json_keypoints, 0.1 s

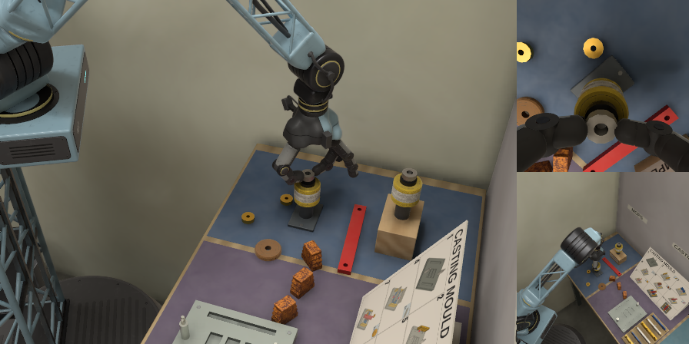R 646 -129 972, -1 1 -100, 94 34 0, 23, tips 0 -26 157, 30 100 175, 0 20 159, -30 97 175. Camera 404 -1133 1842, 10 76 -64, 99 -14 -1
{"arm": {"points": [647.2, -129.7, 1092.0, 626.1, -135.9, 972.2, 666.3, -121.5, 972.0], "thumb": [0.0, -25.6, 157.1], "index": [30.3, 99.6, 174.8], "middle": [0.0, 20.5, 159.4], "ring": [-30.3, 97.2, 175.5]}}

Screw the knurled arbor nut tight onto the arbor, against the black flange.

{"arm": {"points": [646.9, -130.0, 1090.9, 632.5, -127.6, 971.0, 660.3, -131.1, 970.8], "thumb": [0.0, -17.6, 153.6], "index": [30.3, 100.2, 174.3], "middle": [0.0, 7.2, 153.8], "ring": [-30.3, 95.6, 176.4]}}
